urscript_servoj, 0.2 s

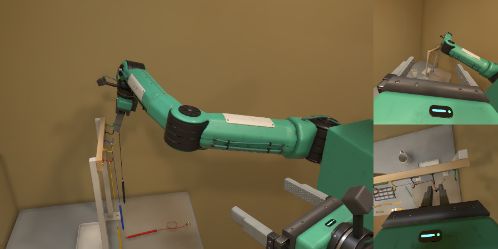R joints 102 6 85 78 98 90 -73, 584 -686 1327, 33 -6 -94, -20 -98 -1, 16. L joints 58 29 -16 129 -93 65 7, 466 64 1542, 28 -96 -7, -96 -28 -1, 110. Torso joints 843. Camera 731 417 1895, -31 -83 -46, -94 35 0
servoj([1.7767, 0.0973, 1.4922, 1.3677, 1.7143, 1.5729, -1.2678]) # right
rq_move(217) # right
servoj([1.0146, 0.5120, -0.2753, 2.2571, -1.6183, 1.1420, 0.1276]) # left
rq_move(0) # left
set_torso([0.843])

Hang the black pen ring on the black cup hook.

servoj([1.7732, 0.0915, 1.4972, 1.3646, 1.7195, 1.5680, -1.2643]) # right
rq_move(233) # right
servoj([1.0146, 0.5124, -0.2751, 2.2580, -1.6184, 1.1419, 0.1284]) # left
